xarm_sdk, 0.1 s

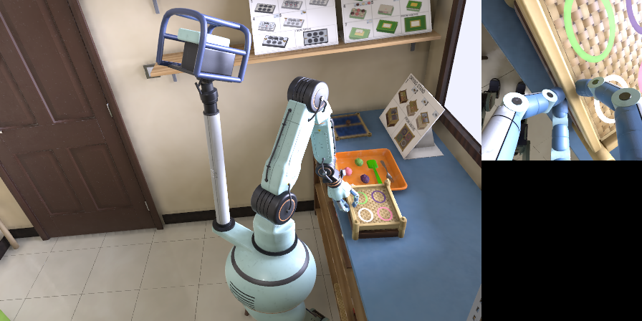R 336 -92 69, 25 -26 -93, -27 -94 19, 8, tips 0 -4 145, 20 13 146, -7 2 146. Base. Camera -710 -619 1181, 55 60 -58, 66 -74 -14
arm.set_servo_cartesian([335.6, -92.1, 69.2, 168.3, -18.0, -12.5])
arm.set_gripper_position(46)
arm.move_thumb(0.0, -4.4, 144.5)
arm.move_index(19.9, 12.7, 146.1)
arm.move_middle(-7.3, 1.7, 145.9)
base.move(0.0, 0.0, 0.0)

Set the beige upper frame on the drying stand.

arm.set_gripper_position(51)
arm.move_thumb(0.0, 8.6, 136.5)
arm.move_index(1.9, 1.2, 135.6)
arm.move_middle(11.7, -7.8, 131.9)
base.move(-0.1, 0.0, 0.0)
